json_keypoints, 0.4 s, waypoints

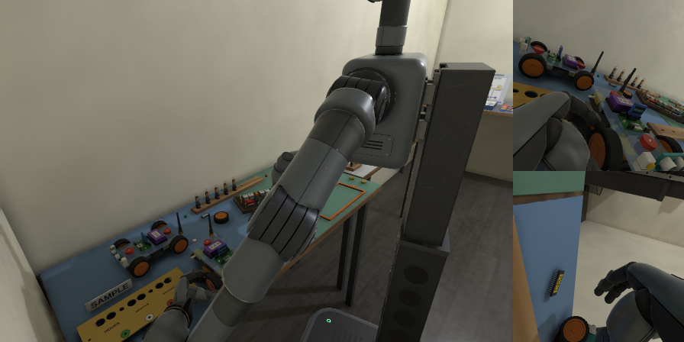R 308 134 75, 24 87 -43, -97 25 -2, 74, tips 17 1 124, 28 92 125, 6 92 124, -13 40 67. L 362 391 41, -25 -86 -45, -96 27 1, 52, tips 14 -10 123, 26 -78 125, 6 -78 124, -14 -43 56. Base. Camera -37 802 632, 46 -78 -42, -87 -49 -4
{"right": {"points": [279.4, 30.1, 127.4, 353.6, 122.5, 76.6, 262.2, 146.4, 74.4], "thumb": [17.0, 1.2, 123.6], "index": [27.7, 92.1, 124.9], "middle": [5.6, 92.4, 124.4], "ring": [-13.1, 40.3, 66.7]}, "left": {"points": [391.7, 493.7, 94.5, 327.1, 400.5, 41.2, 396.3, 380.8, 40.4], "thumb": [14.2, -9.7, 123.2], "index": [26.4, -78.1, 124.6], "middle": [5.6, -78.3, 124.2], "ring": [-13.6, -43.4, 56.0]}, "base": [0.0, 0.0, 0.000]}

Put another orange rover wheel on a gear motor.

{"right": {"points": [278.3, 30.6, 127.1, 353.5, 122.0, 75.8, 262.2, 147.2, 74.4], "thumb": [17.1, 0.7, 123.6], "index": [27.8, 91.4, 124.8], "ring": [-13.3, 40.3, 65.7]}, "left": {"points": [389.1, 488.5, 94.8, 331.9, 393.5, 40.8, 386.6, 377.9, 40.2], "thumb": [16.3, -34.7, 120.1], "index": [25.4, -65.1, 122.6], "middle": [5.6, -67.1, 122.1], "ring": [-13.5, -43.4, 56.0]}, "base": [-0.1, 0.0, -0.001]}
